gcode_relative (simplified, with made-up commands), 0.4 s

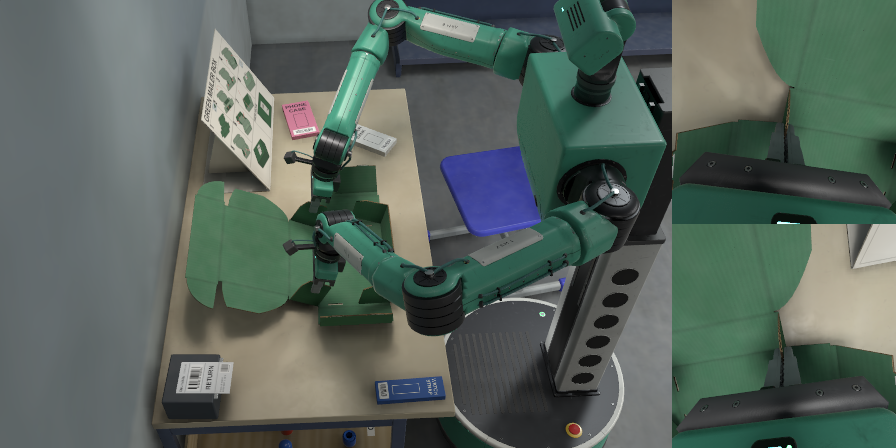R 645 -123 82, 26 0 -97, 0 -100 0, 2. L 643 137 81, 26 1 -97, 1 -100 -1, 2. Base. Camera 593 1193 1441, 0 -68 -74, -100 3 -3

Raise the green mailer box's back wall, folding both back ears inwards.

T1 G91 G1 X-28.4 Y0.1 Z-6.7 A0.3 B-21.3 C0.0 S0.4
T2 G91 G1 X-28.2 Y-1.2 Z-6.6 A-0.3 B-21.1 C-0.5 S0.3
